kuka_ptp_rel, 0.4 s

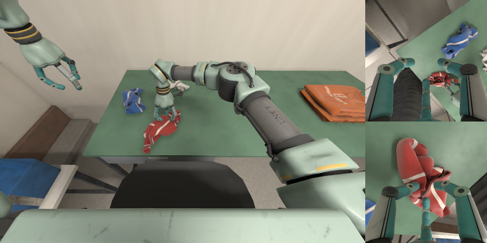R joints 91 -6 -103 60 -105 98 34, 513 88 869, -15 0 -99, -99 0 15, 36, tips 0 -25 147, 23 13 147, -23 14 146. L joints 123 60 -108 90 -118 119 -14, 497 421 1088, 10 1 -99, 99 -3 10, 55, tips 0 35 147, 31 -18 147, -31 -18 147. Torso joints 336. Base. Head 0 52. Camera 101 3 1363, 61 0 -79, 0 -100 0

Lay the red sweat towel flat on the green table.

R: PTP_REL {A1 -0.04, A2 0.19, A3 0.02, A4 0.40, A5 -0.06, A6 -0.11, A7 0.25}
R: GRIP(21.9)
R: SET_thumb({thumb_x 0.0, thumb_y 6.2, thumb_z 0.0})
R: SET_index({index_x -4.9, index_y -2.5, index_z 0.0})
R: SET_middle({middle_x 4.7, middle_y -3.5, middle_z 0.1})
